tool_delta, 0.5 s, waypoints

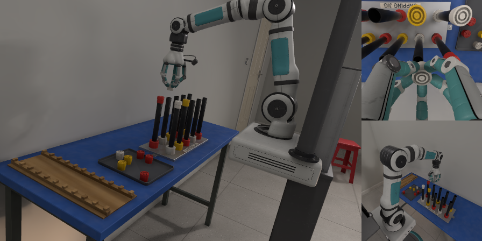R -16 167 1212, 0 100 0, -99 0 -15, 25, tips 0 -19 145, 19 -6 146, 12 17 145, -12 17 146, -19 -7 146. Base. Camera 475, 4 26 96, 99 -17 0

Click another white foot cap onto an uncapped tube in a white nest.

R492498505500499500485t500527481i461512467m477469468r522466467l538513468 B500500500
